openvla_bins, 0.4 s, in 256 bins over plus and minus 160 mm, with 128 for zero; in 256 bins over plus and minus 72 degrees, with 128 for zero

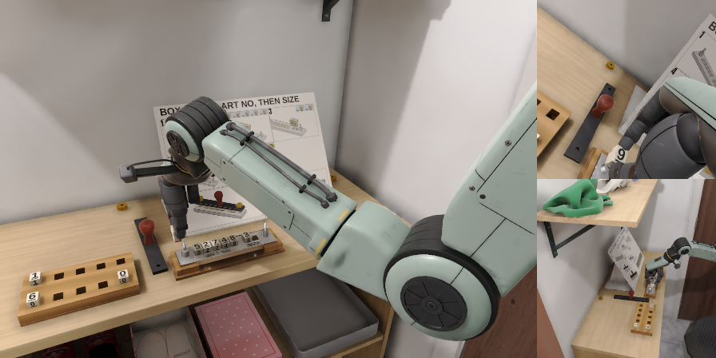R -171 85 708, -4 88 46, -40 -44 80, 7, tips 19 36 148, 21 72 150, 8 54 76, -14 51 68. Camera 508, 3 -89 -45

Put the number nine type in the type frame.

208 114 172 128 128 128 0 128 128 128 128 128 128 128 128 128 128 128 128
